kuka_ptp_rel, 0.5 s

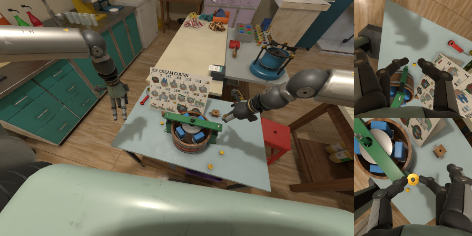R joints 116 58 -124 126 -50 -3 -163, 497 -189 247, 27 31 -91, 75 -66 0, 19, tips 0 -19 144, 23 77 145, 0 18 146, -23 82 143. L joints 122 53 -131 106 -71 14 -31, 501 350 244, -2 0 -100, 98 18 -1, 19, tips 0 19 145, 23 -101 131, 0 -17 146, -23 -101 131. Torso joints 761. Base. Camera 125 10 735, 55 8 -83, 14 -99 0

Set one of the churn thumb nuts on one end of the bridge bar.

R: PTP_REL {A1 -0.15, A2 -0.99, A3 -0.31, A4 5.60, A5 0.32, A6 -3.16, A7 2.35}
R: GRIP(4.4)
L: PTP_REL {A1 -0.07, A2 -0.03, A3 -0.01, A4 -0.02, A5 0.06, A6 -0.04, A7 0.01}
L: GRIP(19.5)
